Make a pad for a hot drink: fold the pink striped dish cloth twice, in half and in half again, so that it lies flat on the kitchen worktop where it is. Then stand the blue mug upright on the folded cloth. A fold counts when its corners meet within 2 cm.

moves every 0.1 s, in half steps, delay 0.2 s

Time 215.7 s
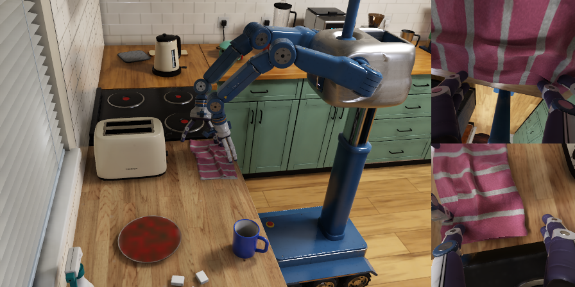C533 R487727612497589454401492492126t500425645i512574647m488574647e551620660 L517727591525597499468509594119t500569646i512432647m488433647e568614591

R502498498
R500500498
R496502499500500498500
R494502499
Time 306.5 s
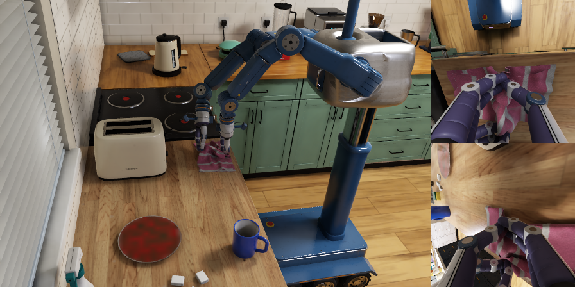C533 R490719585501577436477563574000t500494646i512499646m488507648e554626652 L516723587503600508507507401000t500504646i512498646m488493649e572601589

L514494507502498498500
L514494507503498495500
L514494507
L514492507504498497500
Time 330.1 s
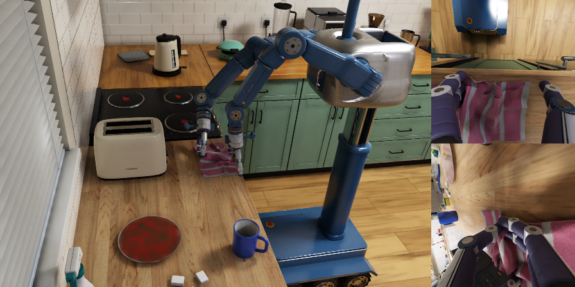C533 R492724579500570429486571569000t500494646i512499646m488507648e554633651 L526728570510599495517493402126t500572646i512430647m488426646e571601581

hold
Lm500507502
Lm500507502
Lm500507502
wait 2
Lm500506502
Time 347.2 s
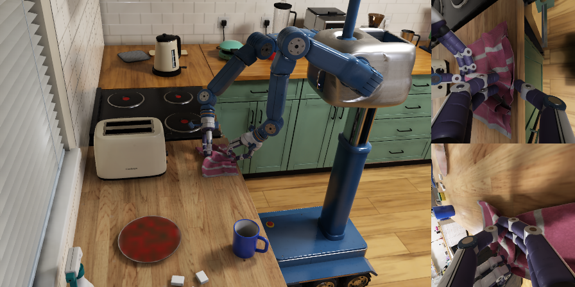C533 R498724582506573432487568572000t500494646i512499646m488507648e555628650 L524726583442578523581558508024t500527645i512486645m488486645e572600576

Lt500495499i500502500m500502500
hold
Lt500495499
Lt500495499i500501500m500501500
hold
Li500501500m500501500
hold
hold
Lt500494499
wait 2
L504502501500502498500
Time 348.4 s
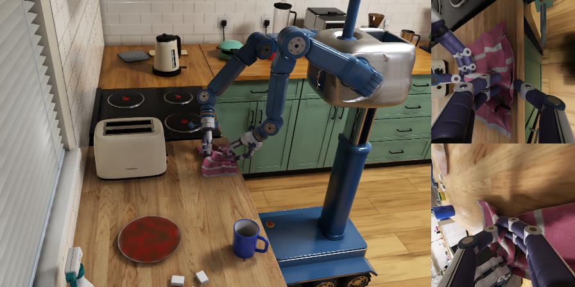C533 R498724582506573432488568572000t500494646i512499646m488507648e555628650 L524726583442578523581558508020t500526645i512489645m488489645e572600576

L511502502501502494500i500501500
L509502502504502489500m500501500
L507500503505500485500t500497500i500502500m500502500
L502500502506500480500t500497500
L502500502506500480500i500502500m500502500
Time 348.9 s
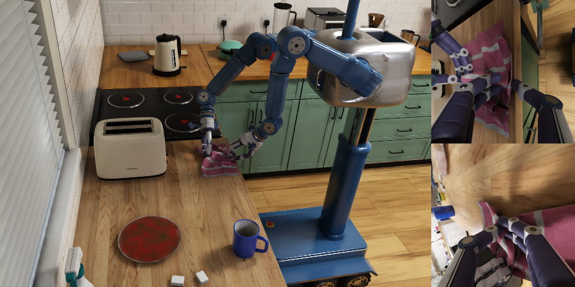C533 R497724582506573432488568572000t500494646i512499646m488507648e555628650 L525727583446581524584554508014t500521644i512490645m488489645e573599576

L502502500t500497499i500503499m500503499
R515496501 L504502501503500495500t500499500i500501500m500501500
hold
hold
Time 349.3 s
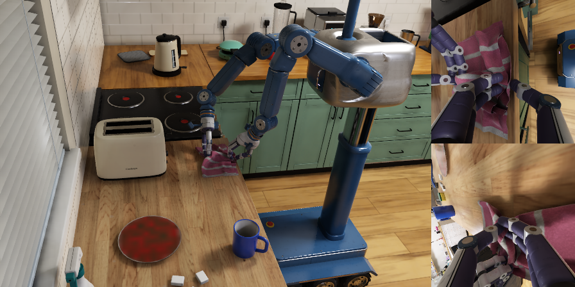C533 R497724582506573432488568572000t500494646i512499646m488507648e555628650 L525727583456586527590543510010t500520644i512492645m488492645e574597573

Lt500500501i500499501m500499501
hold
hold
hold
Lm500501500
Li500501500
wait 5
Lt500499499
Lt500495498i500503499m500503499
L509498502t500492497i500506498m500506498
Lt500489496i500507497m500507497
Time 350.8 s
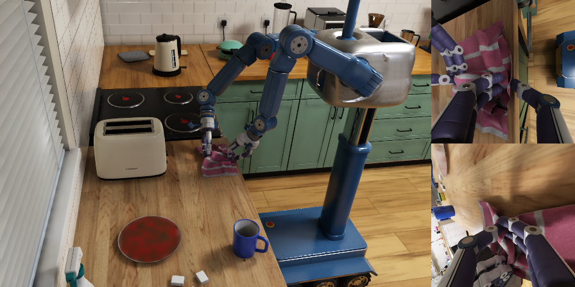C533 R497724582506573432488568572000t500494646i512499646m488507648e555628650 L524727583456586527590542510011t500520645i512492646m488492646e574597573

Li500506497m500506497
L505500503t500489496i500505498m500505498
L509502504t500495499m500503500
L511502504t500500501i500500501m500500501
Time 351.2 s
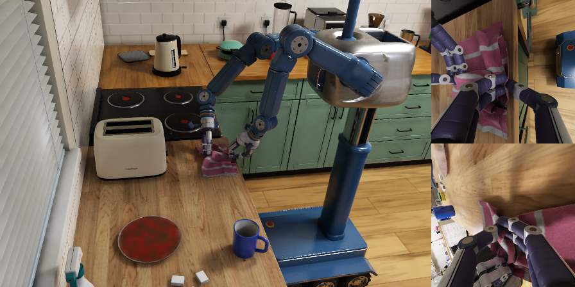C533 R497724582506573432487568572000t500494646i512499646m488507648e555628650 L525727583456586527590543510000t500512642i512499643m488498643e574597573

L513502503t500501501i500499501m500499501
Li500500501m500500501
L511502504t500499500
Li500501500m500501500
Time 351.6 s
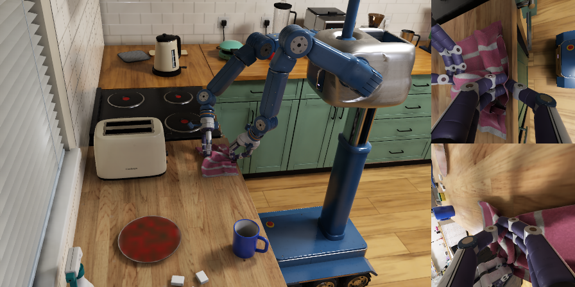C533 R497724582506573432488568572000t500494646i512499646m488507648e555628650 L525727583456586527590543510000t500513643i512498644m488498644e574597573

hold
Li500502500m500502500
hold
Lt500498500
Lm500502499
Li500502499
R515494503 L507496503500502502500t500497499m500503499
R515490505500500498500 L509490502501502504500
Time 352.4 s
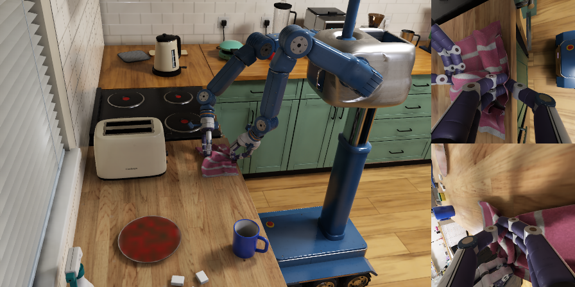C533 R497724581506573432488568572000t500494646i512499646m488507648e555628650 L526728583456586527590543510000t500512644i512499645m488499646e574598573

R516484507502502498500 L509482504499502506500
R516480507502504498500 L511476506500502508500
R514476509503508495500 L512466508500504512500
R515472513503510493500 L512460508501506516500
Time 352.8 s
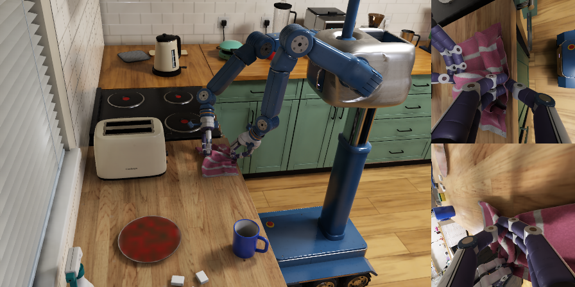C533 R497723582506573432489568573000t500494646i512499646m488507648e555627650 L526726583455585527589545509000t500512644i512499645m488499646e574596573

R514462518503510493500 L510456508499510515500
R512456520503512493500 L510452510498510513500
R512454520502512491500 L510452510498510511500
R514460520500510492500 L508458511498510511500
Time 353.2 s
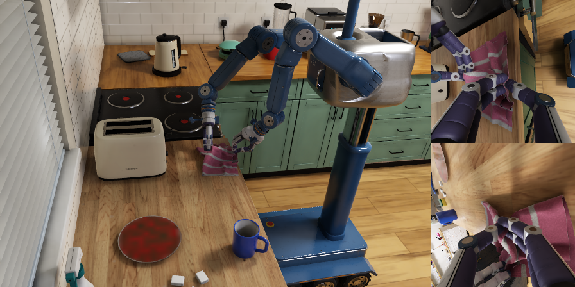C533 R497717586503575434498566575000t500494646i512499646m488507648e557617650 L527717584447580529584554504000t500512644i512499645m488499646e579589574

R511466516501510494500 L506466509500508508500
R511474512501508496500 L506472507499506506500
R511482506 L505484505
hold
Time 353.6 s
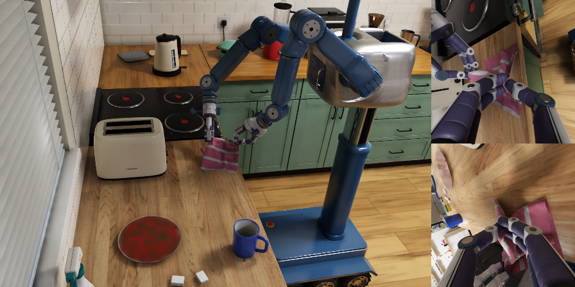C533 R498710589502576435506565576000t500494646i512499646m488507648e559611651 L527709586444577531581559499000t500512644i512499645m488499646e582584575

L505500503500502500500
hold
hold
hold
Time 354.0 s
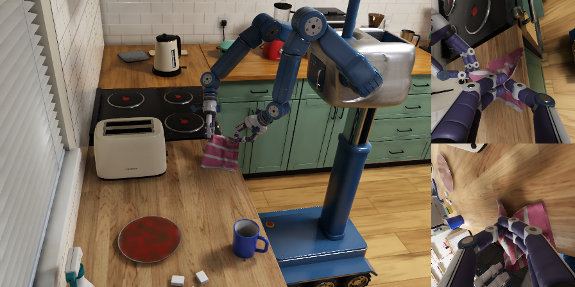C533 R498708590501577436508564576000t500494646i512499646m488507648e559609651 L527707586444576531580560497000t500512644i512499645m488499646e583583575

L507498503
R511490504500502498500 L507492505500502500500
R513480512501506494500 L506482507498506502500
R515466522504512489500 L506468509496512503500
R517454531505516485500 L509456513495516503500
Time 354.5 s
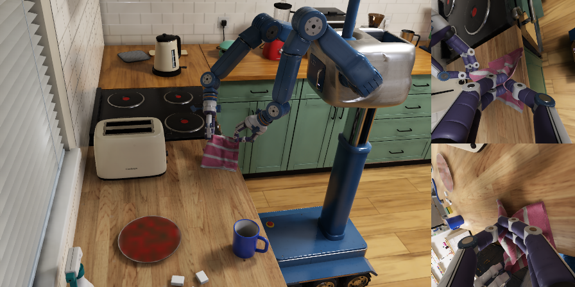C533 R498708590501577436509564576000t500494646i512499646m488507648e559608651 L527706586444577532580560496000t500512644i512499645m488499646e584582575

R518444537507520482500 L511446516493518506500
R521440543508524480500 L512438520493522506500
R521446545510524478500 L510442520493524506500
R523460540510524478500 L508460517493526506500
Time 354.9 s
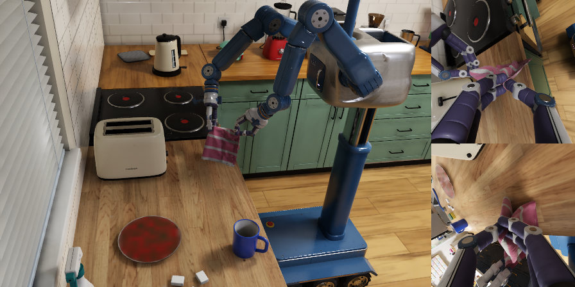C533 R499699598501580439527558577000t500494646i512499646m488507648e564597653 L528697588445576534577562484000t500512644i512499645m488499646e592574580

R522472536510524478500 L507476513493528506500
R523482534509524476500 L506486511493528506500
R526486536509524476500 L506488511495530507500
R528486537510524478500 L507490513495530507500
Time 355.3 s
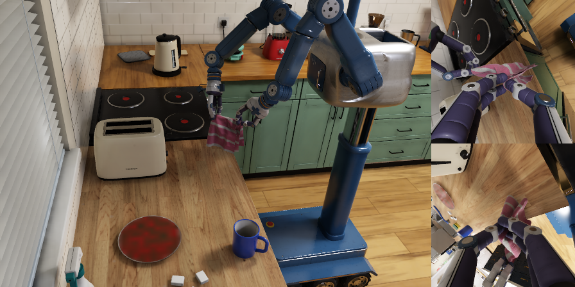C533 R503692607503583445549547573000t500494646i512499646m488507648e567590656 L529689591450577540570563467000t500512644i512499645m488499646e597570580

R530490535510524478500 L507492513495530505500
R529494531509524476500 L506496511495528505500
R526498527510522478500 L504500507495528505500
R523498524508520480500 L502502508497526505500
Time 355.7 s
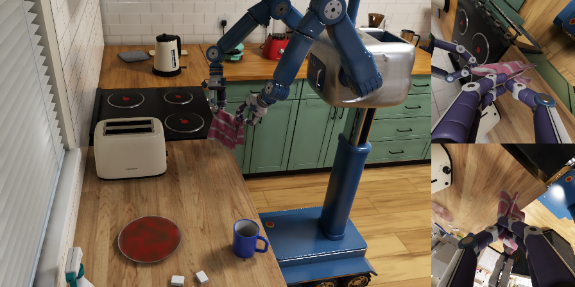C533 R506690614507586449566534567000t500494646i512499646m488507648e568587658 L529687593455576546560564452000t500512644i512499645m488499646e597570577

R522498518507518484500 L501502506497520505500
R519500512505514487500 L505502505498514502500
R516498507504508491500 L505500505498510502500
L505498505
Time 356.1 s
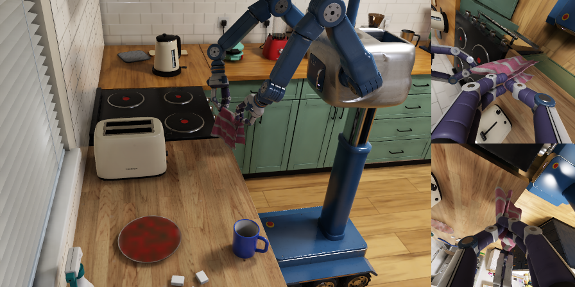C533 R510690619512588453580519557000t500494646i512499646m488507648e569585660 L529687595461576551548565440000t500512644i512499645m488499646e596571574

hold
R506498499
hold
hold
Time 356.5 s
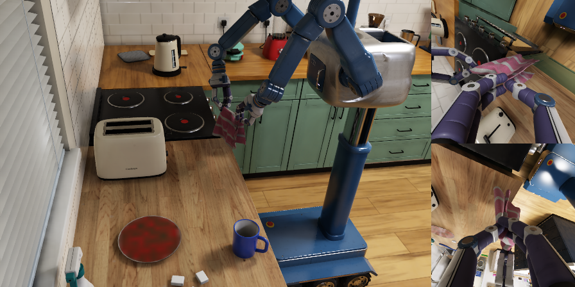C533 R511690620514588455583515554000t500494646i512499646m488507648e569584660 L529688595463577552545564438000t500512644i512499645m488499646e595571574

hold
hold
hold
hold
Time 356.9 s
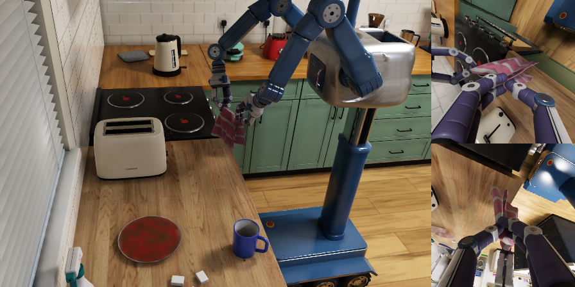C533 R511690620514588455583515554000t500494646i512499646m488507648e569585661 L529688595463576553545564438000t500512644i512499645m488499646e595571574

hold
hold
hold
hold
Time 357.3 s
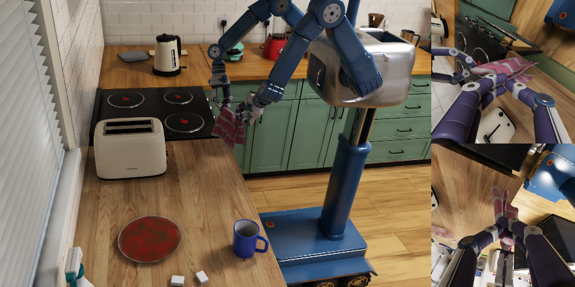C533 R511690620514588455583515554000t500494646i512499646m488507648e569585661 L529688595463576553545564438000t500512644i512499645m488499646e595571574

hold
hold
R512504500503498495500 L511506504
R516512501508496488500 L517512505
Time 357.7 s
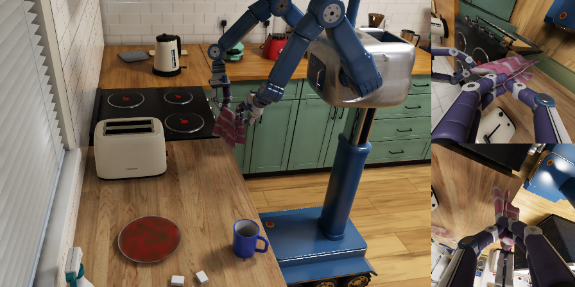C533 R511690620514588455583515554000t500494646i512499646m488507648e569585661 L529688595463576553545564438000t500512644i512499645m488499646e595571574

R520518500513494483500 L522520506
R522522499515494483500 L521524504
R517526494515494483500 L516526501500502500500
R506524489514494487500 L505526495
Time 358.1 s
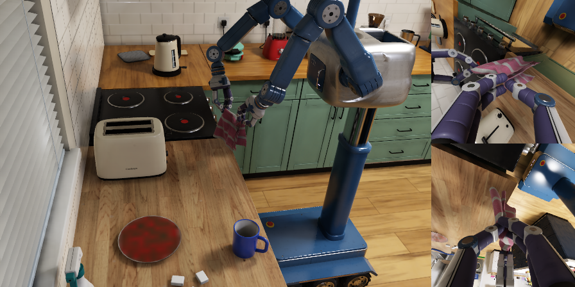C533 R513693621521589460582506556000t500494646i512499646m488507648e567587659 L531690595463576552545564438000t500512644i512499645m488499646e594572574

R490522482 L489524486
R477518476502500502500 L475520477
R470512472498502509500 L466514474
R470508472494502511500 L464512473
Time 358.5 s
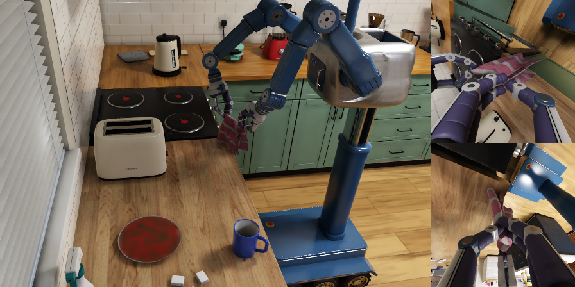C533 R514698619530590470580493559000t500494645i512499646m488507648e563595656 L532695594463576553544564438000t500512644i512499645m488499646e591576570

R472504471491502514500 L464510473
R470504473491504514500 L466508474
R470504472491504514500 L464508475
R470506472491504516500 L464512475
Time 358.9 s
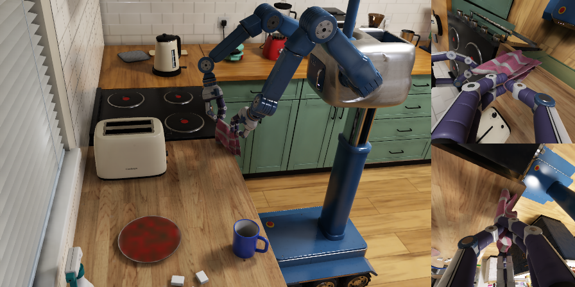C533 R506701613524591467581500558000t500494645i512499646m488507648e561600655 L523698588463576553544564438000t500512644i512499645m488499646e587581562

R470510473491502516500 L466514472
R472510473491502516500 L466516472
R472512473491504518500 L466516474
R474512473491504518500 L467518476
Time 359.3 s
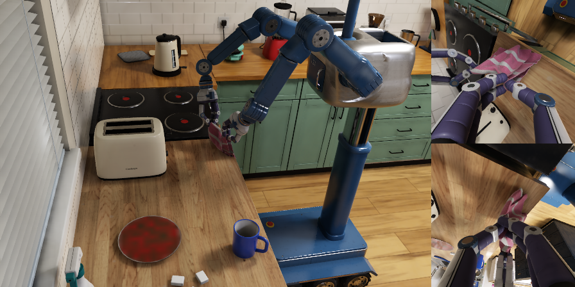C533 R496704607512591460582514555000t500494646i512499646m488507648e558606655 L514701581464577553544564438000t500512644i512499645m488499646e583588557

R476516474491504516500 L469520476
R479518476491504516500 L469522476
R481522477491504514500 L471524477
R484524481493502514500 L473526479
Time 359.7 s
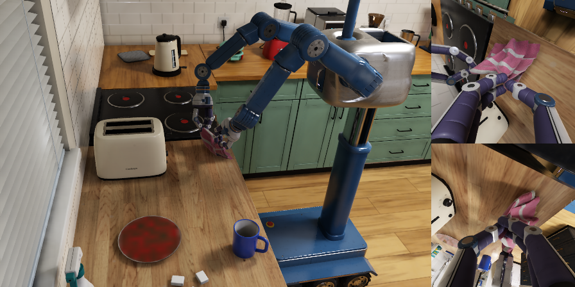C533 R490707602501590456582525552000t500494646i512499646m488507648e558609654 L507705577464577553544564438000t500512644i512499645m488499646e580593555

R489522484494502511500 L478524482
R495516487496502509500 L485518487
R503506493 L494508493
hold
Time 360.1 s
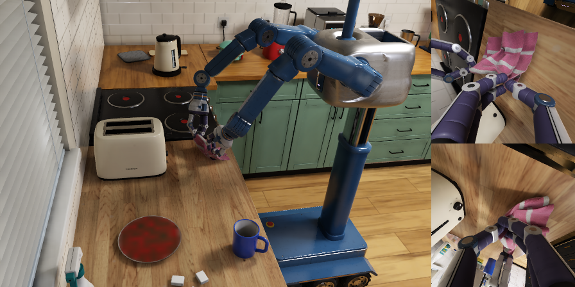C533 R483713597491587452580535549000t500494646i512499646m488507648e556616653 L500712571464577553544564437000t500512644i512499645m488499646e576603553

R517496503498498500500 L506496501498498502500
R517498503
hold
hold
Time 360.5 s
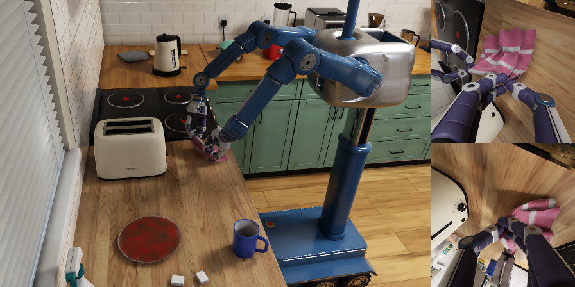C533 R482713596489587451579537548000t500494646i512499646m488507648e555617653 L499712571463577553544564437000t500512644i512499645m488499646e576603553

hold
hold
R521502504
hold
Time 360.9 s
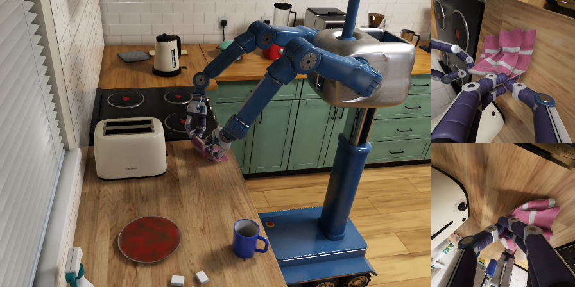C533 R481713596489586451579537548000t500494646i512499646m488507648e555617653 L499712571463577552544564437000t500512644i512499645m488499646e576603553

L504498501
hold
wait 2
R524492507500496498500 L511488506498500502500
R529482510502490498500 L518478510496502503500
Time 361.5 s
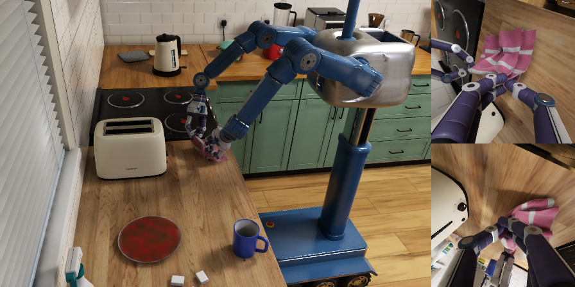C533 R481713596489587451579537548000t500494646i512499646m488507648e555617653 L499712571463577552544564437000t500512644i512499645m488499646e576603553

R534470516504484497500 L526468515493502504500
R539464519504482497500 L528462519489502504500
R541458522505480497500 L533454522487502507500
R541458522505478497500 L535454523487502507500
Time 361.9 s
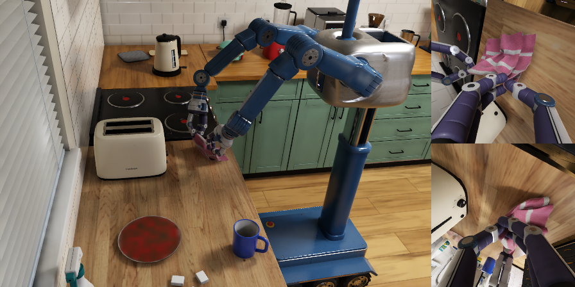C533 R483710598492587452576536553000t500494646i512499646m488507648e556613653 L501709572462578550543563435000t500512644i512499645m488499646e578598554

R543458522505476497500 L538454525489502506500
R544460524505476497500 L540456526489502506500
R546464525505474495500 L543460530487502507500
R548468527503472495500 L545466532487502505500
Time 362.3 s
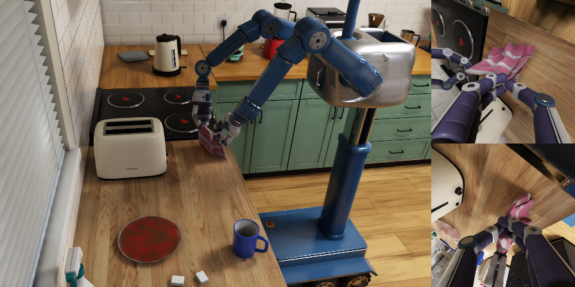C533 R489701602500589455568534565000t500494646i512499646m488507648e559605654 L507700577460580543540558429000t500512644i512499645m488499646e584586560

R548470527503472495500 L548470535487504505500
R544470526503474495500 L550472535487504507500
R541472522503476495500 L547476531489502506500
R539476521501478496500 L540478526491502504500
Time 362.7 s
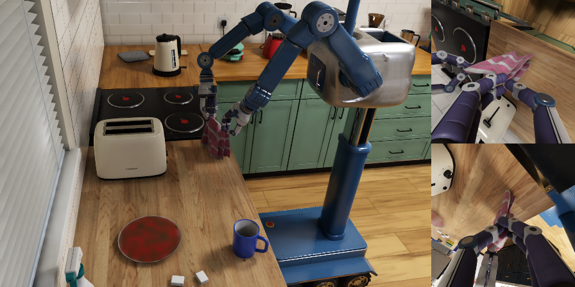C533 R497695608510591459555529578000t500494645i512499646m488507648e562598655 L516693582457583536537552423000t500512644i512499645m488499646e591576570

R532480516501482496500 L533482522493502504500
R525484511501488496500 L526488519495502503500
R517490505500492498500 L517494513
hold
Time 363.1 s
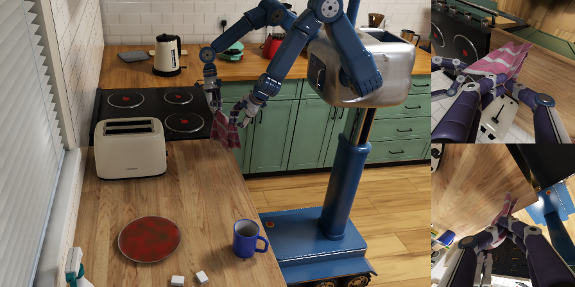C533 R504690613518591463544527586000t500494645i512499646m488507648e564593656 L523688587454584530534547419000t500512644i512499645m488499646e597570584

hold
hold
R506498499500500500500 L507502503
hold
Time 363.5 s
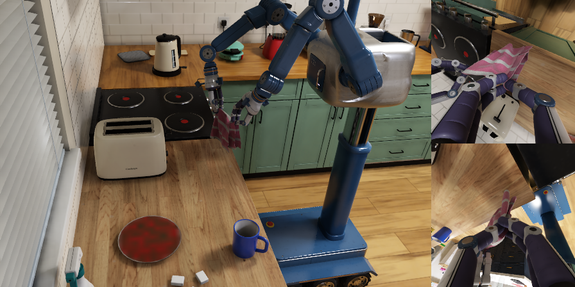C533 R505689614520591463541526587000t500494645i512499646m488507648e565592656 L524687588454584529533547418000t500512644i512499645m488499646e598569587

hold
hold
hold
hold
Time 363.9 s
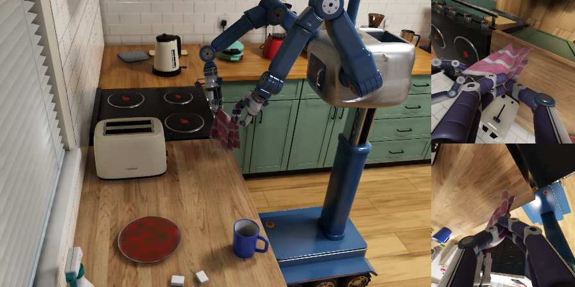C533 R505690614520591464541526587000t500494645i512499646m488507648e565593656 L524687588454584529533547418000t500512644i512499645m488499646e598569587

hold
hold
hold
hold
